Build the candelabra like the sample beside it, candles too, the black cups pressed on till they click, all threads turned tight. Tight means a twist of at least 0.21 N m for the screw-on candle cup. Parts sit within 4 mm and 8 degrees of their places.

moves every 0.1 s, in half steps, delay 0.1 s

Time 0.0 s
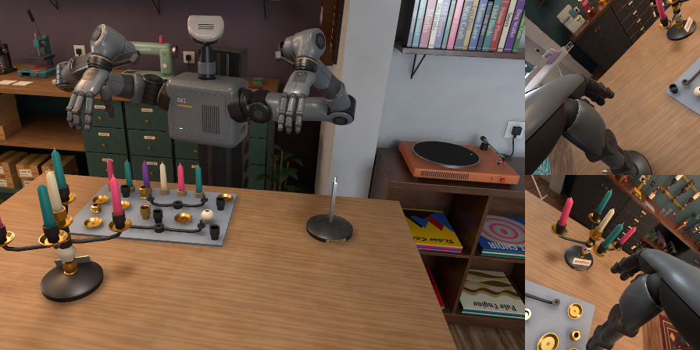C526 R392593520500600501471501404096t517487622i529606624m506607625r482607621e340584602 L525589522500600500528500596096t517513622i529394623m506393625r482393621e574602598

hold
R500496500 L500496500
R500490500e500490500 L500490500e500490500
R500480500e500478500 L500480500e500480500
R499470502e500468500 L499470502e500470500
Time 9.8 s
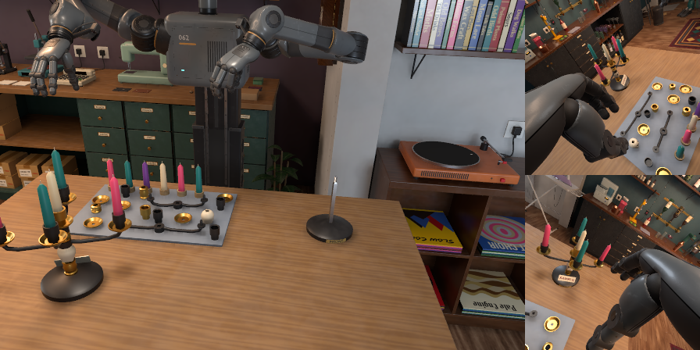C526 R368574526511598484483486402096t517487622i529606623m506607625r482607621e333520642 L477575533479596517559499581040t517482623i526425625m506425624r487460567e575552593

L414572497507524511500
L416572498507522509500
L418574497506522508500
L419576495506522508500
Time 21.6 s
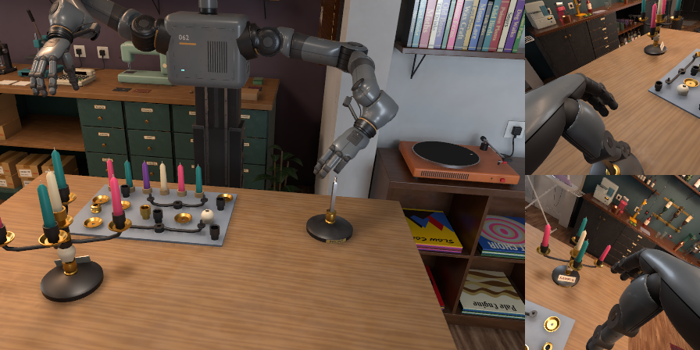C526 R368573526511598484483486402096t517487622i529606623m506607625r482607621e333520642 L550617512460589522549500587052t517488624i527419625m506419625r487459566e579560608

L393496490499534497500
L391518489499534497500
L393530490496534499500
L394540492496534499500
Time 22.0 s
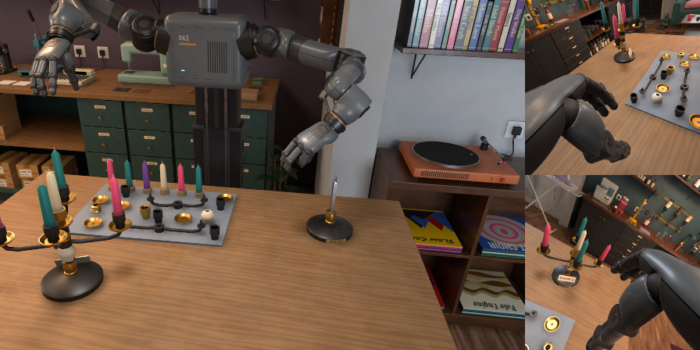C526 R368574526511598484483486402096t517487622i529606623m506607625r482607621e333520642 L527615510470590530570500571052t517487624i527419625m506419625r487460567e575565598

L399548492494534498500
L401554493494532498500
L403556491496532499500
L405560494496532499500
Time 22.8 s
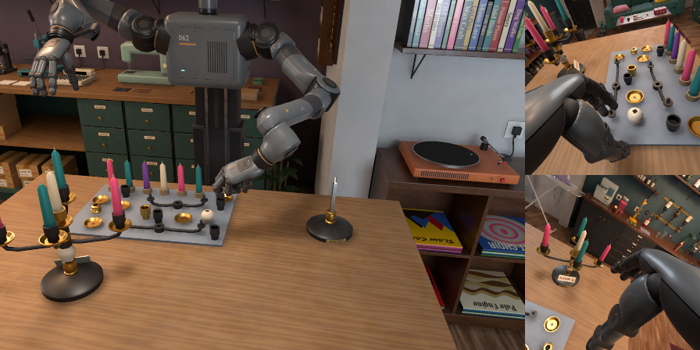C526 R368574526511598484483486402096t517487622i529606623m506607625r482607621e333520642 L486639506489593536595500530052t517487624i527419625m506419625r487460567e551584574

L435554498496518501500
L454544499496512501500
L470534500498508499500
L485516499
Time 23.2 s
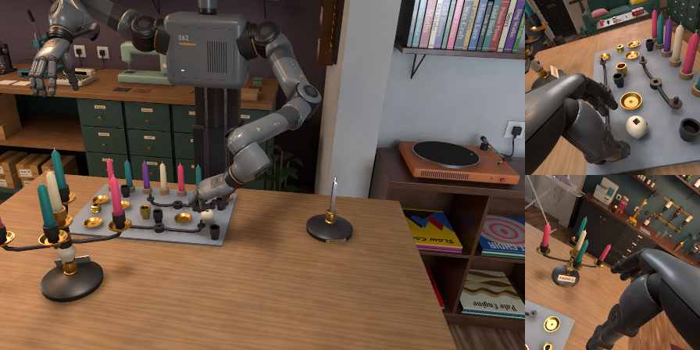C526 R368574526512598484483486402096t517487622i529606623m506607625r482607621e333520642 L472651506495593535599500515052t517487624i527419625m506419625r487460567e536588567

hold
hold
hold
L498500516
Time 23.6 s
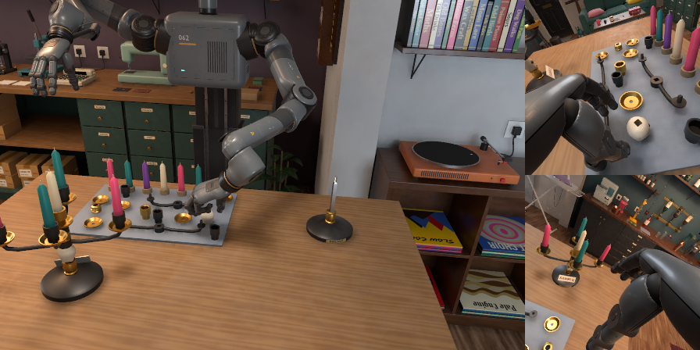C526 R368574526512598484483486402096t517487622i529606623m506607625r482607621e333520642 L470653505496594535599500514052t517487624i527419625m506419625r487460567e534589566

L495504532
L494514540
L496524537
L496532524
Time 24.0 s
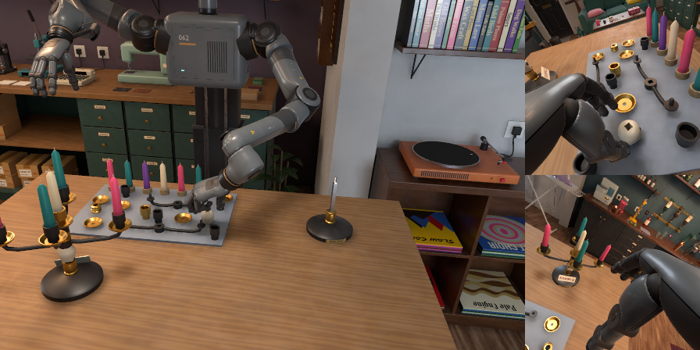C526 R368574526512598484483486402096t517487622i529606623m506607625r482607621e333520642 L469655511495594535599500514052t517487624i527419625m506419625r487460567e538591570

L496532511
L497528503
L500522500
hold
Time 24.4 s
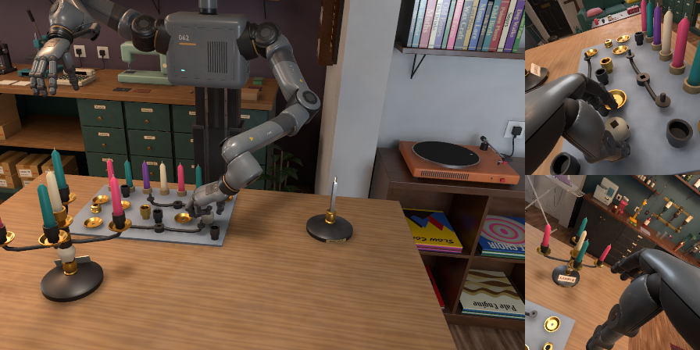C526 R368574526512598484483486402096t517487622i529606623m506607625r482607621e333520642 L468661514495594535599500514052t517487624i527419625m506419625r487460567e537594572

hold
hold
L500500500t500495500i500505500m500505500
hold
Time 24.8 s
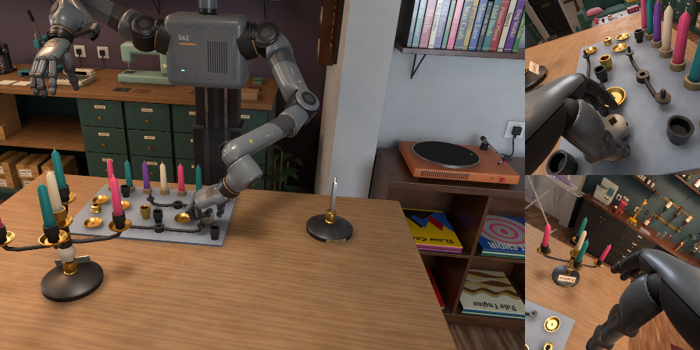C526 R368574526512598484483486402096t517487622i529606623m506607625r482607621e333520642 L468663514495594535599500514052t517487624i527419625m506419625r487460567e537594572

Lt500495500i500505500m500505500
Lt500496500i500505500m500505500
Lt500496500i500505500m500505500
Lt500496500i500505500m500505500
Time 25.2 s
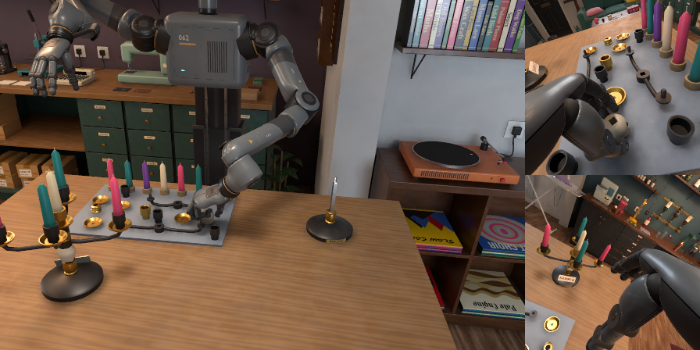C526 R368574526512598484483486402096t517487622i529606623m506607625r482607621e333520642 L468663514495594535599500514038t517481624i526426625m506426625r487460567e537594572

Lt500496500i500505500m500505500
Lt500501500i500505500m500500499
Lt500501500i500505500
Lt500496499i500501499m500502499
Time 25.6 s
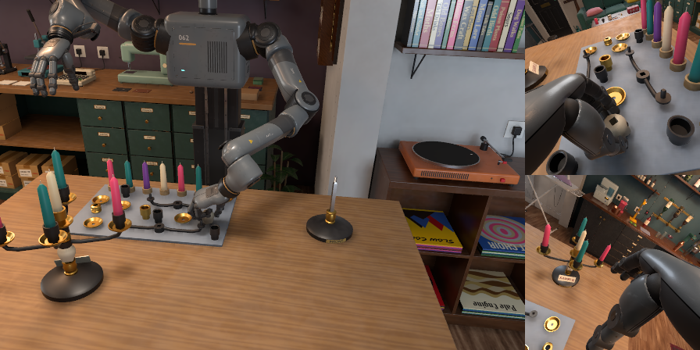C526 R368574526512598484483486402096t517487622i529606623m506607625r482607621e333520642 L468663514495594535599500514034t517481624i525432625m506428625r487460567e537594572

Lt501488498i500502499m500506499r500500498
Lt501488498i500503499r500500497
L500490500t501488498i500505499m500506499r500500497
L502472501t501488498r500500497
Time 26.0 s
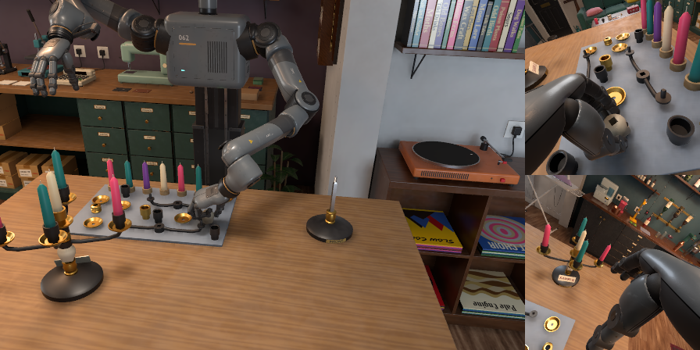C526 R368574526512598484483486402096t517487622i529606623m506607625r482607621e333520642 L468663514495594535599500514032t517479624i525432624m506429624r487459565e537594572

L508456501500494500500r500500497e532482505
L521448501500480500500r500500497
L533448503500468500500m500507498r500500497
L538454505500464500500t501487497i500506499
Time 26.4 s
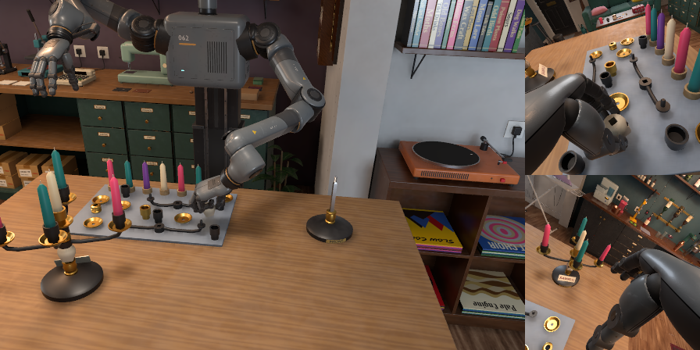C526 R368574526512598484483486402096t517487622i529606623m506607625r482607621e333520642 L470655514493594534598499520031t517478624i525432624m506429625r487459561e543591573

L541464504502462501500t501485497m500508498r500499497
L541468504502462501500t501484496i499507498m500509497
L543472505500462500500
L543474505500462500500r500499499
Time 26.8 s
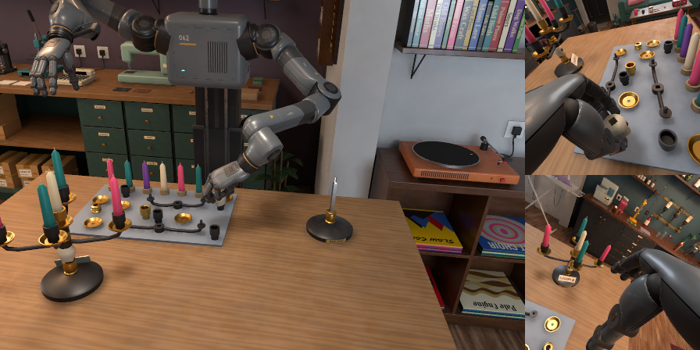C526 R368574526512598484483486402096t517487622i529606623m506607625r482607621e333520642 L478646515484594531588500547031t517478624i525432624m506429625r487459558e556588583

L541476504502462501500
L541476504502462501500
L541480504500462500500
L541480504500462500500
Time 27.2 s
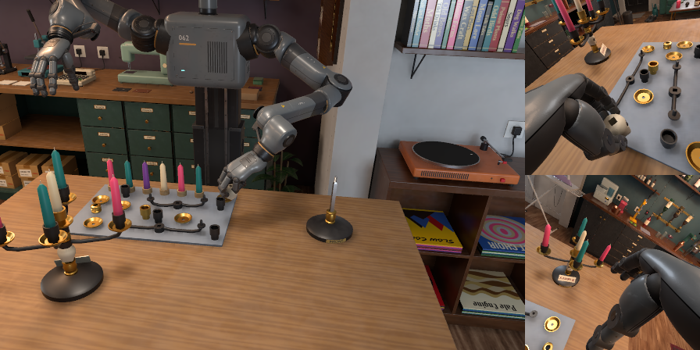C526 R368574526512598484483486402096t517487622i529606623m506607625r482607621e333520642 L487641516476594525572500570030t517478623i525433624m506430624r486458557e566583592

L540482506500462500500
L540482506500462500500
L541482504500462500500
L541482504502462501500
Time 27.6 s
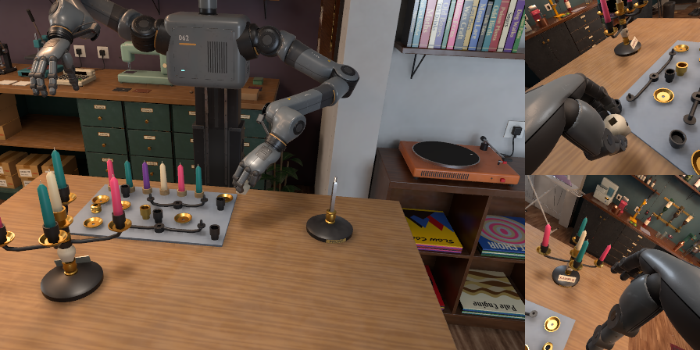C526 R368574526512598484483486402096t517487622i529606623m506607625r482607621e333520642 L496636516470594517549500587030t517478623i525433624m506430624r486458557e573578602

L539484503502462501500
L539486503500462500500
L538486505500462500500
L538484505500462500500
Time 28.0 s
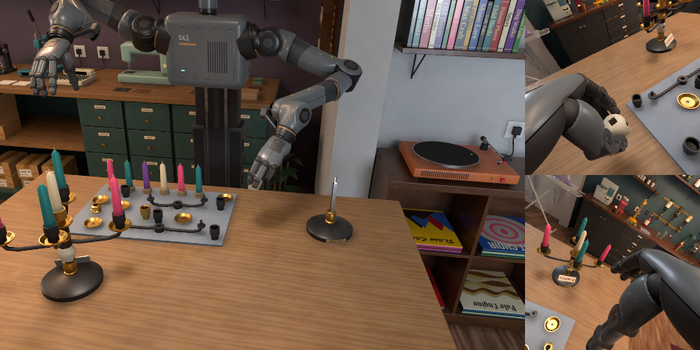C526 R368574526512598484483486402096t517487622i529606623m506607625r482607621e333520642 L504633517466594508522500597030t517478623i525433624m506430624r486458557e576576611

L538484505500460500500
L538486505500460500500
L539486503500462500500
L539486503503462499500
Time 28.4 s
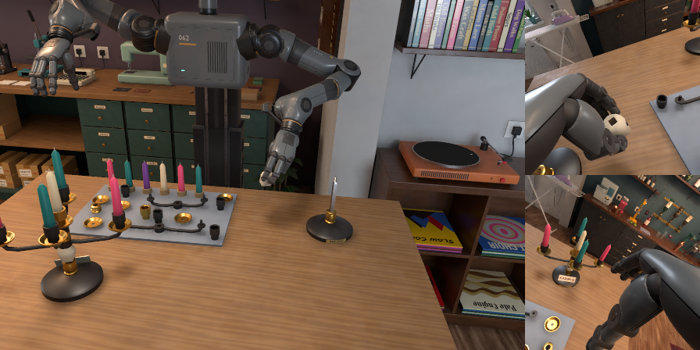C526 R368574526512598484483486402096t517487622i529606623m506607625r482607621e333520642 L514629518465594496490500599030t517478623i525433624m506430624r486458557e577579622

L538486505502462501500
L538486505500462500500
L538488505501462498500
L538486505501462498500
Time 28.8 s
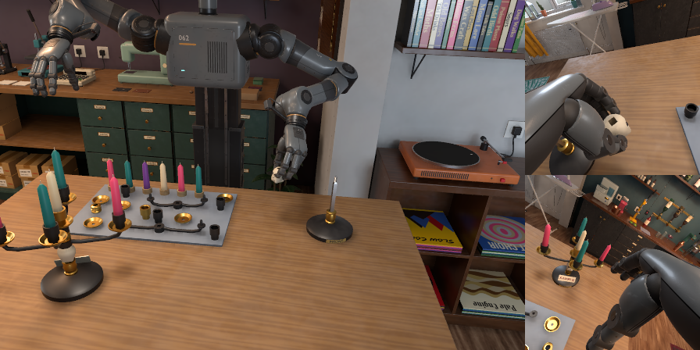C526 R368574526512598484483486402096t517487622i529606623m506607625r482607621e333520642 L521626518467594488465500594030t517478623i525433624m506430624r486458557e576582626

L539486503500462500500e495510509
L539488503500464500500
L539488503500462500500
L541486504500462500500
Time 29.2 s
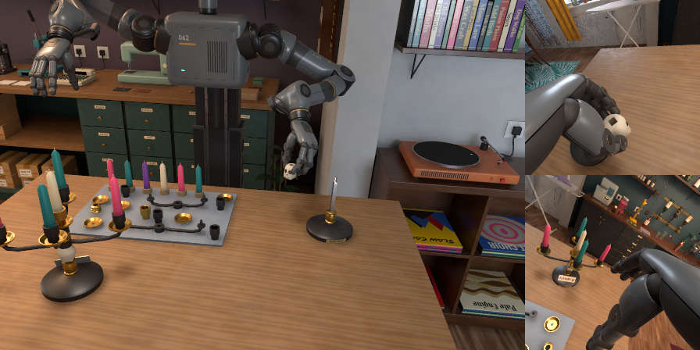C526 R368574526512598484483486402096t517487622i529606623m506607625r482607621e333520642 L530623519472594479440500580030t517478623i525433624m506430624r486458557e574585628

L541486504503462499500
L541486504503462499500
L542486502500462500500
L544488503500462500500e496506488
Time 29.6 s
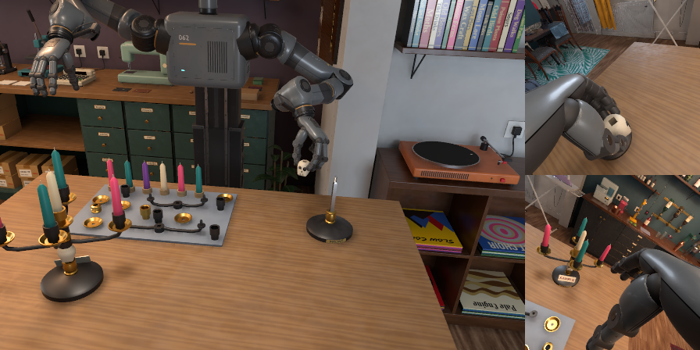C526 R368574526512598484483486402096t517487622i529606623m506607625r482607621e333520642 L539620519479594472420500560030t517478623i525433624m506430624r486458557e573588627

L544488503501462498500
L545486503501462498500
L548488502500462500500
L551488501500462500500i500506499m500510497
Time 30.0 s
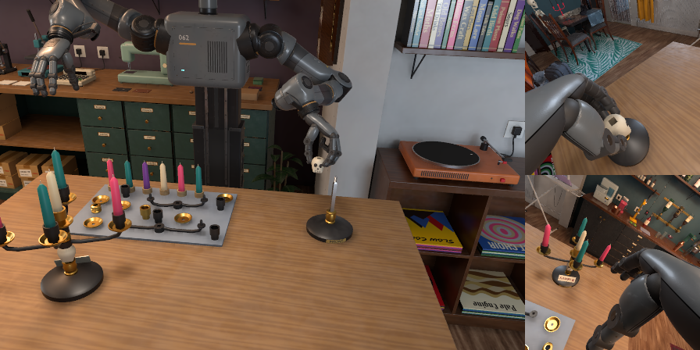C526 R368574526512598484483486402096t517487622i529606623m506607625r482607621e333520642 L550617520489594467405500531030t517478623i525433624m506430624r486458557e571590624

L547490500502468501500
L543494498500474500500e499500485
L530500498501482498500e501496490
hold
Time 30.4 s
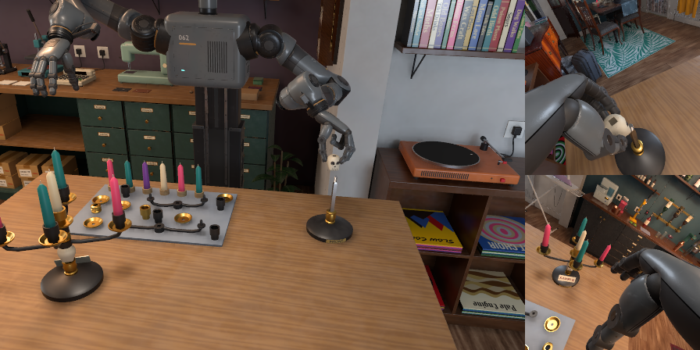C526 R368574526512598484483486402096t517487622i529606623m506607625r482607621e333520642 L560615520496594465400500509030t517478623i525432624m506430624r486458557e570591621

hold
hold
hold
hold
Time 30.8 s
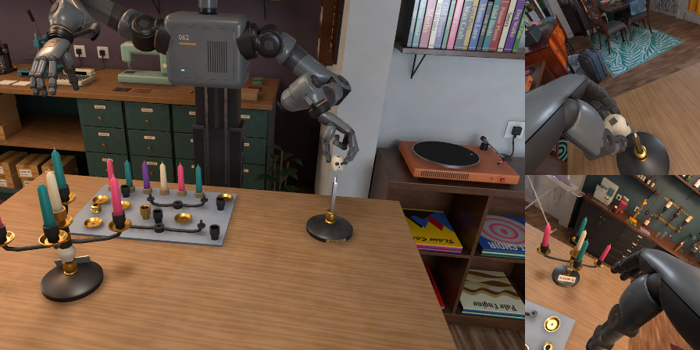C526 R368574526512598484483486402096t517487622i529606623m506607625r482607621e333520642 L561615520498594465400500508030t517478623i525432624m506430624r486458557e570591620

hold
L501500496
L501500492
L500500489503500499500
L498500489
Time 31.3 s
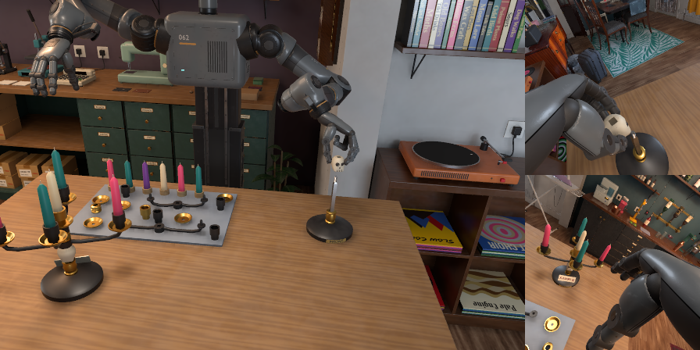C526 R368574526512598484483486402096t517487622i529606623m506607625r482607621e333520642 L561616518498594466400501508030t517478623i525432624m506430624r486458557e570591619

L498500489
L500502489502500501500
L500502489503500499500
L499504491
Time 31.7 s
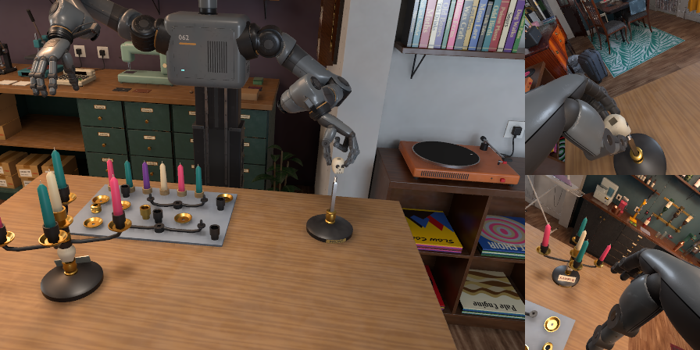C526 R368574526512598484483486402096t517487622i529606623m506607625r482607621e333520642 L561616516498594467400501508030t517478623i525432624m506430624r486458557e570591616

L499504491
L499504491503498499500
L498506493
L500508494
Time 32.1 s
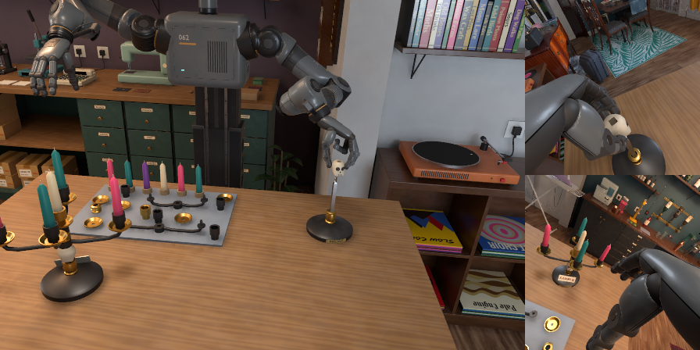C526 R368574526512598484483486402096t517487622i529606623m506607625r482607621e333520642 L561617514500595469400502507030t517478623i525432624m506430624r486458557e569591613

L501510498
L500510500
L499510502
L500500500t502485497m500510496
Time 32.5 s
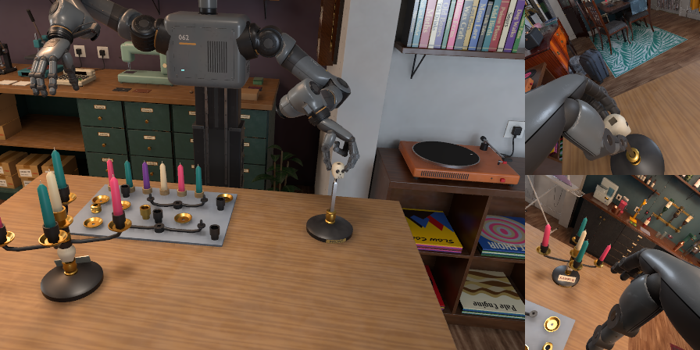C526 R368574526512598484483486402096t517487622i529606623m506607625r482607621e333520642 L561618514500595468400502507030t517478623i525432624m506430624r486458557e569592613

hold
L501500498
hold
hold
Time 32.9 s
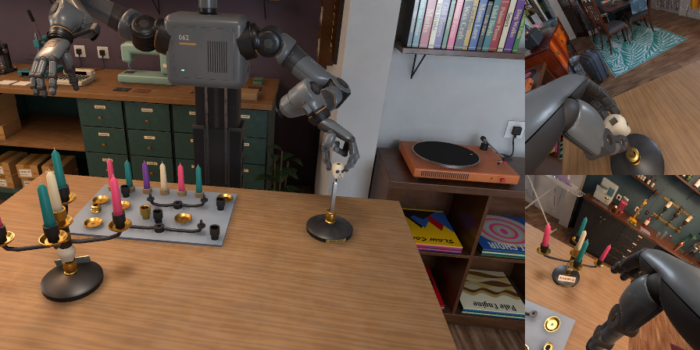C526 R368574526512598484483486402096t517487622i529606623m506607625r482607621e333520642 L561618513500595469400502507030t518479623i525433624m506430624r486458557e569592613

hold
L501490509
L502484520
L503484527t500484497
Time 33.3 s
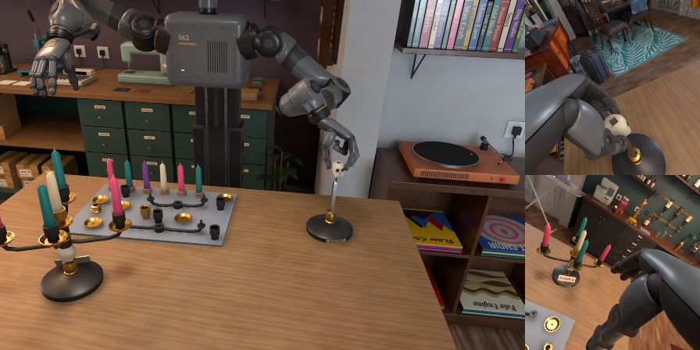C526 R368574526512598484483486402096t517487622i529606623m506607625r482607621e333520642 L561617515500595469400502507030t518479623i525433624m506430624r486458557e569592614

L503490527
L502496518
hold
hold
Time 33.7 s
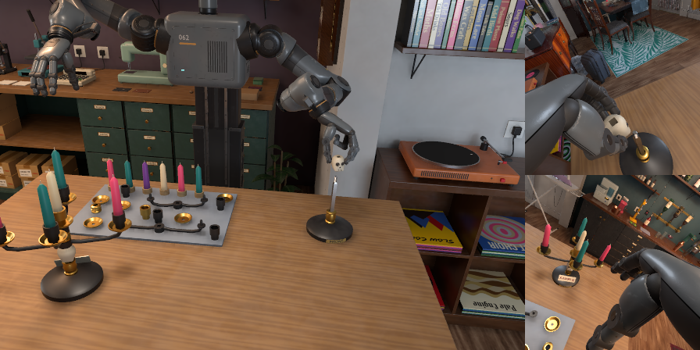C526 R368574526512598484483486402096t517487622i529606623m506607625r482607621e333520642 L561615519500595468400502507030t517479624i525433624m506430624r486458557e570591618

hold
hold
hold
L499500497
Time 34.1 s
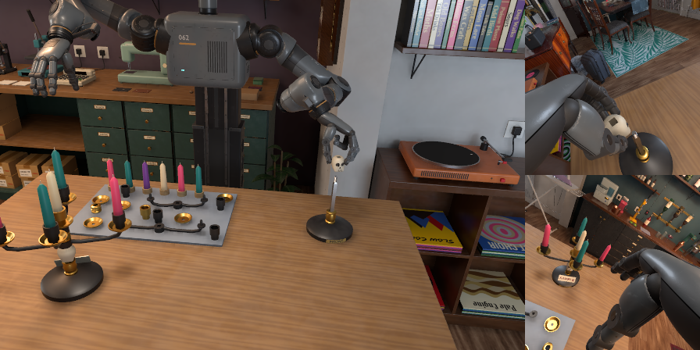C526 R368574526512598484483486402096t517487622i529606623m506607625r482607621e333520642 L561616519500595469400502507030t517479624i525433624m506430624r486458557e570591618

L499500491499500502500
L500502489
L500502489
L498502489497502501500
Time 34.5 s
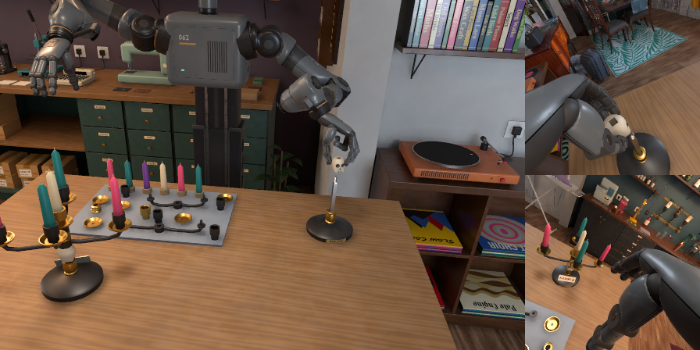C526 R368574526512598484483486402096t517487622i529606623m506607625r482607621e333520642 L561616517499595468400501507030t517479624i525433624m506430624r486458557e569592617

L500500489
L499502491497500501500
L499502491
L499504491499500502500
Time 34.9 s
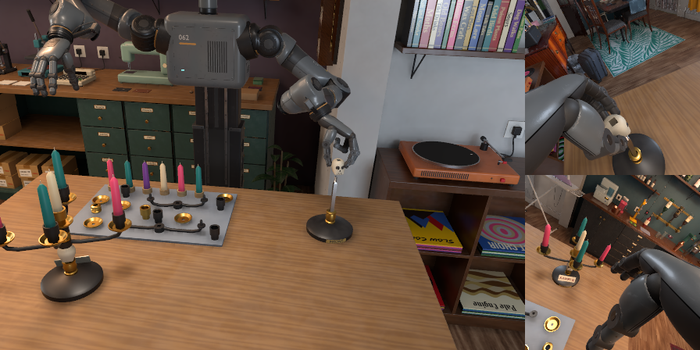C526 R368574526512598484483486402096t517487622i529606623m506607625r482607621e333520642 L561616515498594467400500507030t517479624i525433624m506430624r486458557e569592615

L499506491
L499508496
L501508498
L500510500
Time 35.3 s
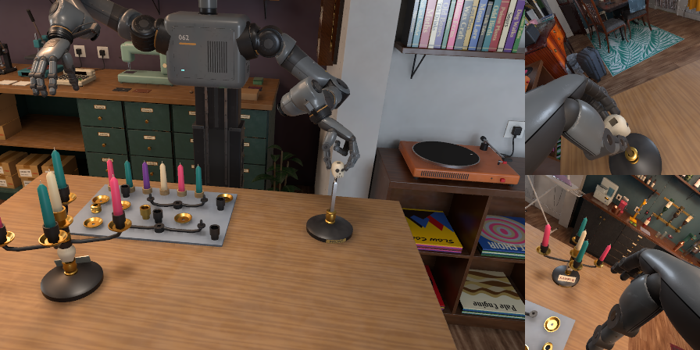C526 R368574526512598484483486402096t517487622i529606623m506607625r482607621e333520642 L561618513497594467400499507030t517479624i525433624m506430624r486458557e568593614

L500510500e503496503
L499514502
L500500500
hold
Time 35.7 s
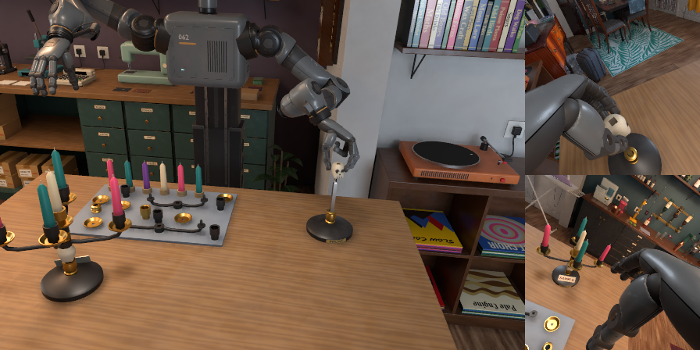C526 R368573526512598484483486403096t517487622i529606623m506607625r482607621e333520642 L561618514497594466400500507030t517479624i525433624m506431624r486458557e569592615

hold
hold
hold
hold
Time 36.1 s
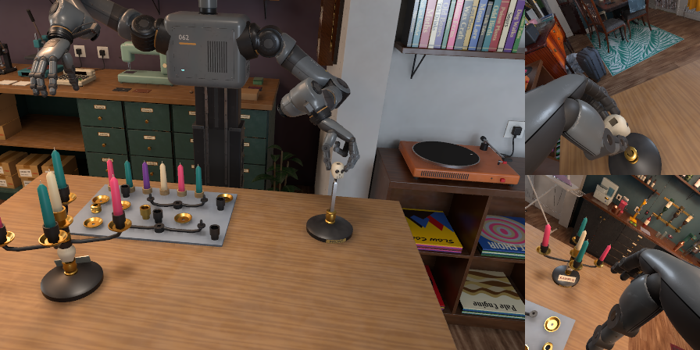C526 R368574526512598484483486402096t517487622i529606623m506607625r482607621e333520642 L561618513497594467400499507030t517479624i525433624m506431624r486458557e569592614

hold
L500504500
L500506500
hold
hold
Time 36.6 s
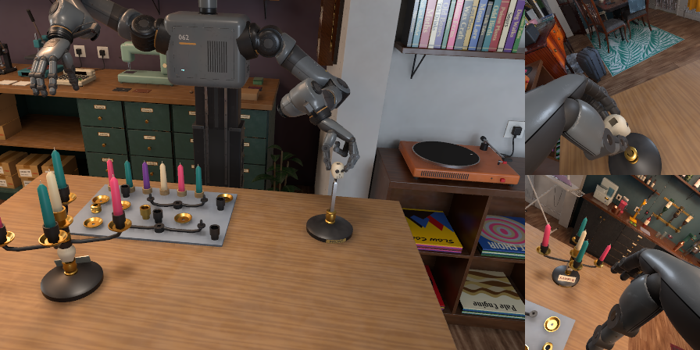C526 R368574526512598484483486402096t517487622i529606623m506607625r482607621e333520642 L561618513497594467400500507030t517479624i525433624m506431624r486458557e569592614

hold
L500504500
L500502500
hold
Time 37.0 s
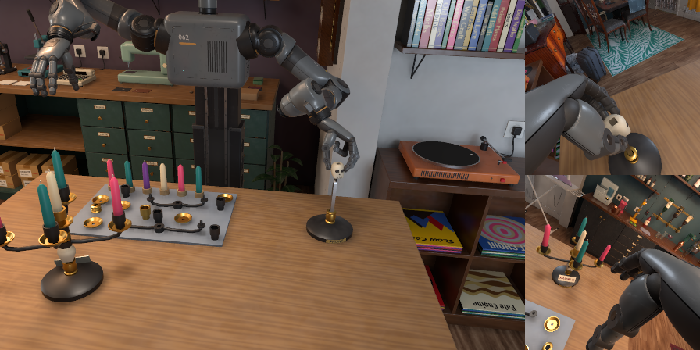C526 R368574526512598484483486402096t517487622i529606623m506607625r482607621e333520642 L561618514497594467400500507030t517479624i525433624m506431624r486458557e569592614

L502500501
hold
L503502499
L503504499
L500506500
hold
